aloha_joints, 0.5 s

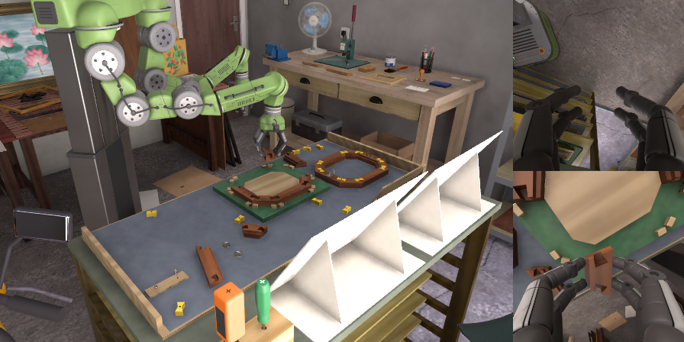R joints -27 20 58 23 130 135 -45, 540 37 979, -8 -3 -100, -93 -36 8, 35, tips 18 -25 146, 18 25 146, -18 25 146, -18 -26 146. L joints 50 -17 70 62 121 144 -33, 343 525 974, 2 8 -100, 26 96 8, 50, tips 18 33 147, 18 -33 147, -18 -33 147, -18 33 147. Torso joints 776. Base. Camera 759 -1353 1633, -17 87 -46, 98 18 -2
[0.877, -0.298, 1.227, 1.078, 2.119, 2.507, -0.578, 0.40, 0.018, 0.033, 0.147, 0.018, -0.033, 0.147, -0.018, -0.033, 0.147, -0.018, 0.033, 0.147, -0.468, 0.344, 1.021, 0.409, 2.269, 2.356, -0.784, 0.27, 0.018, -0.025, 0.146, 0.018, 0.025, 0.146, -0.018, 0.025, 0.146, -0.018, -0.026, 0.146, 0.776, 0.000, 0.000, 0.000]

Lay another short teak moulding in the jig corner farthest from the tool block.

[0.877, -0.297, 1.227, 1.078, 2.119, 2.507, -0.578, 0.40, 0.018, 0.033, 0.147, 0.018, -0.033, 0.147, -0.018, -0.034, 0.147, -0.018, 0.034, 0.146, -0.432, 0.367, 0.861, 0.621, 2.268, 2.411, -0.029, 0.16, 0.018, -0.011, 0.142, 0.018, 0.006, 0.139, -0.018, 0.007, 0.141, -0.018, -0.006, 0.139, 0.776, 0.000, 0.000, 0.000]
